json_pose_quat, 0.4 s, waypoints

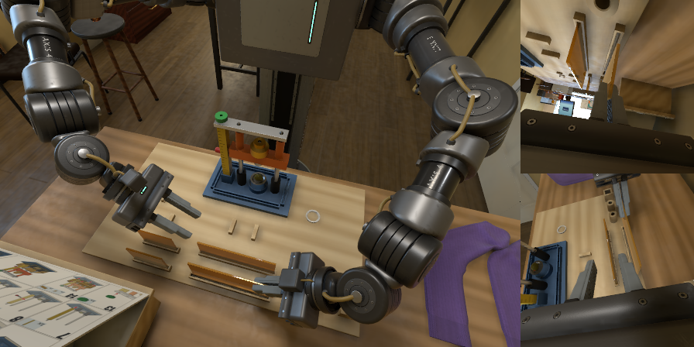R 637 -56 972, 0 77 -64, 100 0 0, 34. L 692 105 902, 0 -76 -65, 100 0 0, 3. Base. Camera 829 128 1442, -59 -14 -80, -26 96 2
{"right": {"position": [0.637, -0.056, 0.972], "rotation": [0.300, -0.640, -0.641, -0.300], "gripper": 0.034}, "left": {"position": [0.692, 0.105, 0.902], "rotation": [0.298, 0.641, 0.642, -0.297], "gripper": 0.003}, "base": [0.000, 0.000, 0.000]}

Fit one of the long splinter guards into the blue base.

{"right": {"position": [0.636, -0.055, 0.900], "rotation": [0.300, -0.640, -0.640, -0.300], "gripper": 0.028}, "left": {"position": [0.678, 0.193, 0.961], "rotation": [0.295, 0.646, 0.638, -0.299], "gripper": 0.000}, "base": [0.000, 0.000, 0.001]}
